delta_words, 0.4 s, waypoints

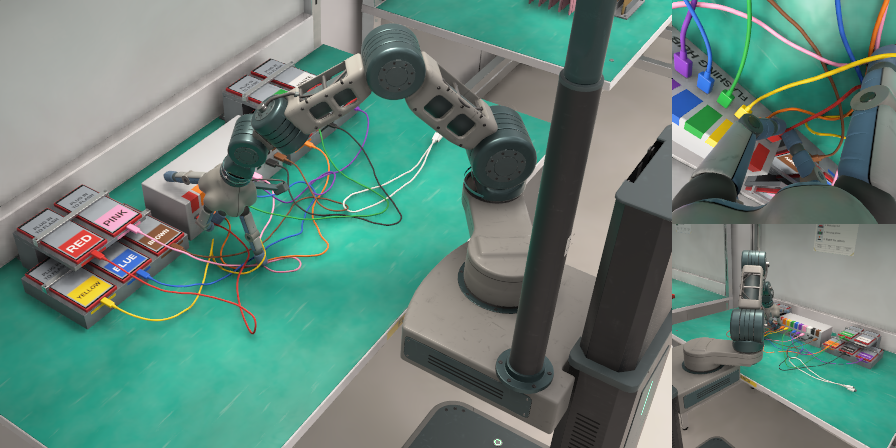R -241 1145 1369, -35 90 25, -57 0 -82, 0, tips 0 -9 157, 124 0 139, 0 9 158, -123 0 140. Base. Camera 1201, 0 64 77, 100 0 0

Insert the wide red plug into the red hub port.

R left 3 away 2 tipaway 0t500523484i493500506m500464472r512500509 B500500500
